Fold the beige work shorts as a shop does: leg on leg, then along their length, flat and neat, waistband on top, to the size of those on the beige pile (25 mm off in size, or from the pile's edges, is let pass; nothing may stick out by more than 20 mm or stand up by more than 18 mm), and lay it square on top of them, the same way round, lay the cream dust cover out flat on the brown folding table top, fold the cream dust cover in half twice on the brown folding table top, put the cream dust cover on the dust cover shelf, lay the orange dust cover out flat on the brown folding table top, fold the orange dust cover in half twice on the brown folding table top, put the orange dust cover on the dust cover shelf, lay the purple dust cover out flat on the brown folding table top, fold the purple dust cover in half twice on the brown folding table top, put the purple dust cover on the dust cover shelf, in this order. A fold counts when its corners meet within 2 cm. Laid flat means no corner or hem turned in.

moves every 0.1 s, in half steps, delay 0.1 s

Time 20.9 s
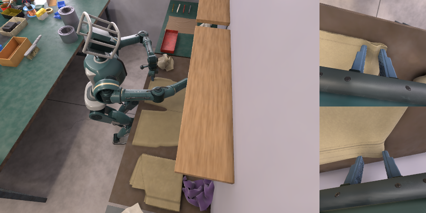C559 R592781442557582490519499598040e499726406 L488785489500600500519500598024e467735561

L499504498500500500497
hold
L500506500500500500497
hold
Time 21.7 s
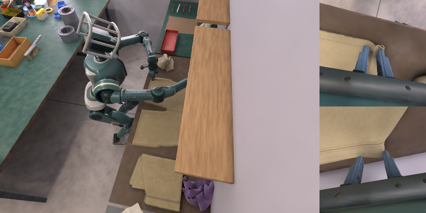C559 R592781442557582490519499598040e499726406 L488785489500600500519500598016e467735561

L498506501500500500497
L498506501501500502492
L500506500501500502493
hold
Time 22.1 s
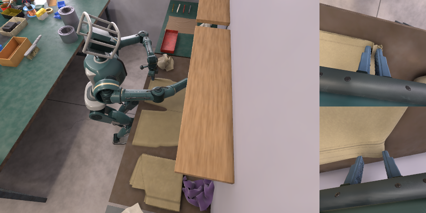C559 R592781442557582490519499598040e499726406 L488785489500600500519500598006e467735561

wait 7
R500502500
R500504500
R502508499
R502508499
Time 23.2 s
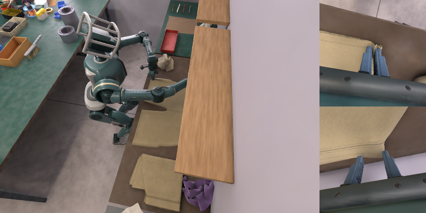C559 R592781442557582490519499598040e499727406 L488785489500600500519500598006e467735560

R500506500
R500506500
R500508500
R500508500
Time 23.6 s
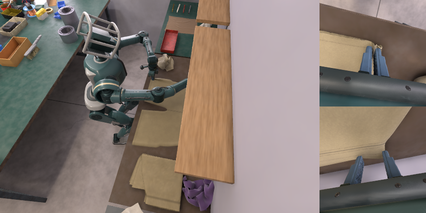C559 R592783442557582490519499598040e499727406 L488785489500600500519500598006e467735560

R500506500
R500506500
R500508500
R500510500
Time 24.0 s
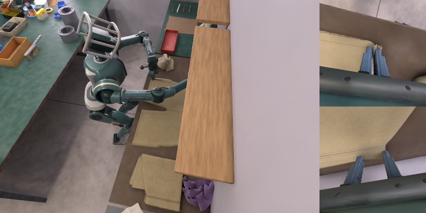C559 R592784442557581490519499598040e499728406 L488785489500600500519500598006e467735560

R500500500 L500500500
hold
L500502500500500500495
R500502500
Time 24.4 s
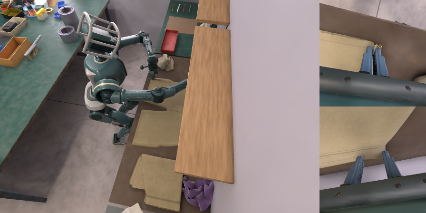C559 R592784442557581490519499598040e499728406 L488785489500600500519500598005e467735560

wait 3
R500504500
R500506500
hold
R500506500
R500508500
hold
hold
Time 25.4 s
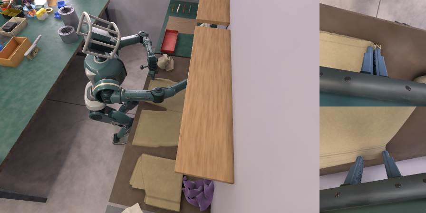C559 R592784442557581490519499598040e499728406 L488785489500600500519500598003e467735560

R500508500501500502497
hold
R500508500500500500497
R500508500500500500497
hold
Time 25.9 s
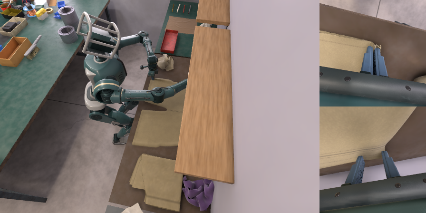C559 R592784442558581490519499598036e499728406 L488785489500600500519500598003e467735560

R500508500501500502497
hold
R500508500501500502497
hold
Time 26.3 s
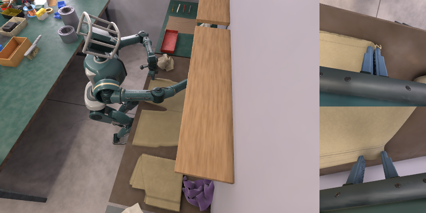C559 R592784441557581490519499598032e499728406 L488785489500600500519500598003e467735560

R500510500501500502497
hold
R501508502500500500497
hold
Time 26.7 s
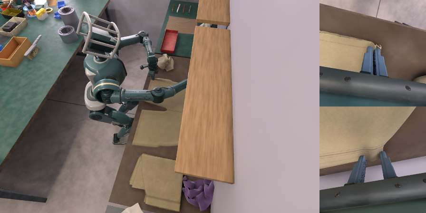C559 R592784441557581490519499598028e499728406 L488785489500600500519500598003e467735560

R499508503501500502497
hold
R500508500501500502497
hold
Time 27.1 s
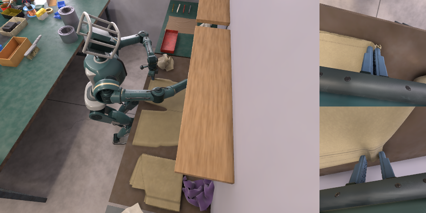C559 R592784441557581490519499598025e499728406 L488785489500600500519500598003e467735560

R500508500500500500497
hold
R500510500501500502497
hold
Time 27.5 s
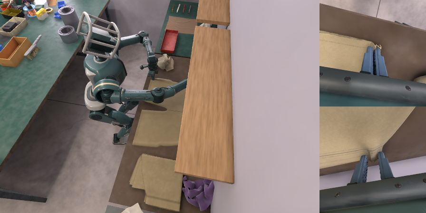C559 R592784442557581490519499598021e499728406 L488785489500600500519500598003e467735560

R500508500498500501497
hold
R500508500501500502497
hold
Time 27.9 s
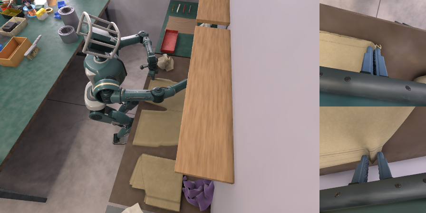C559 R592784442557581489519499598018e499728406 L488785489500600500519500598003e467735560

R499508498501500502497
hold
R502510499500500500497
hold
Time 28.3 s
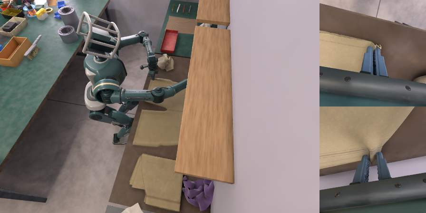C559 R592784442557581490519499598016e499728406 L488785489500600500519500598003e467735560

R501508497498500501497
hold
R501508497501500502497
R501508497501500502500
R501510497498500501497
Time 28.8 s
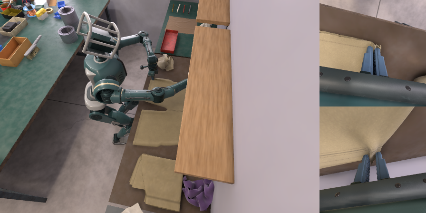C559 R592784442557581490519498598014e499728406 L488785489500600500519500598003e467735560

R500510496498500501500
R500508496501500502497
R500508496501500502497
R500508496498500501497
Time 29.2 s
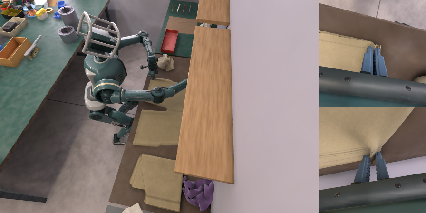C559 R592784442557582490519498598012e499728406 L488785489500600500519500598003e467735560

hold
R501508495500502500497
hold
R501510495
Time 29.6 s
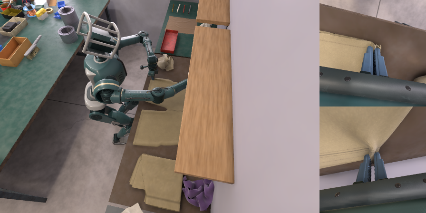C559 R592784441558581490519499598008e499728405 L488785489500600500519500598003e467735560

R500508493499500503500
R500508493499500503497
R500510493
hold
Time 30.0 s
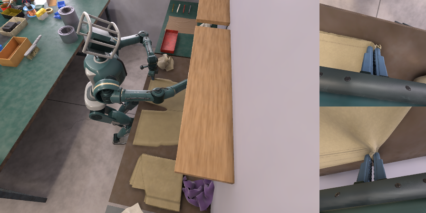C559 R592784441557582490519499598006e499728405 L488785489500600500519500598003e467735560

R501508495
R500508493
R500508493498500501506
hold
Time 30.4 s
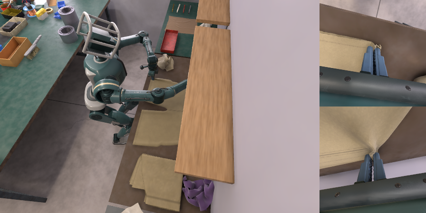C559 R591784441557582490519499598006e499727404 L488785489500600500519500598003e467735560

R500510493
hold
R500508493
R501508490
hold
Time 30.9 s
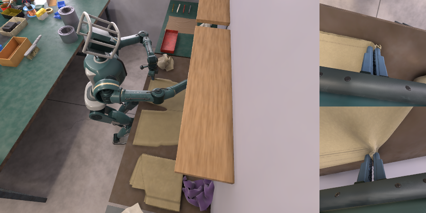C559 R591784440557581490518499598006e499727404 L488785489500600500519500598003e467735560

hold
R499510491
hold
R501508490
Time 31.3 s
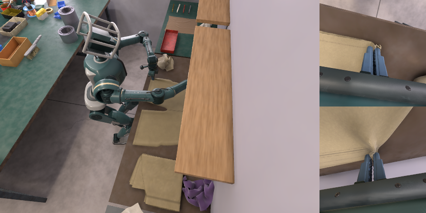C559 R591784440557581490518499598005e499727403 L488785489500600500519500598003e467735560

hold
R501510490
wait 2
R501510490498502501490
hold
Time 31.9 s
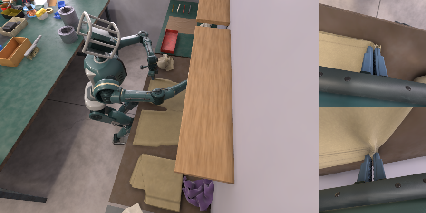C559 R591784440557581490519499598004e499727403 L488785489500600500519500598003e467735560

hold
hold
R501510495
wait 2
R501500495499500498500 L501490497
R502490492498500497500 L500478496
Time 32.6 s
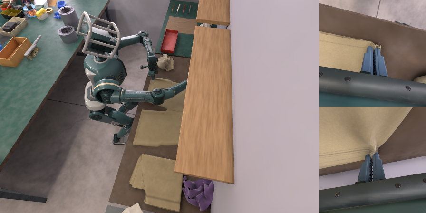C559 R591783439558581490519499598004e499727402 L488784488500600500519500598003e468735560

R502480492499500494500 L499464491
R502472492498500492500 L499454487
R502470492497502490500 L497452483
R502472492498502492500 L496452481
